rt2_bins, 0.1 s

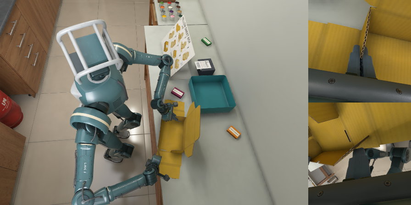R 397 -240 45, 10 63 -77, -12 -76 -64, 0. L 471 45 32, 67 4 -74, 5 -100 0, 2. Base. Camera 366 -499 1142, -5 49 -87, 98 20 6

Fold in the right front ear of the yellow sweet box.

0 137 135 127 128 127 119 254 128 128 128 128 128 128 255 128 128 128
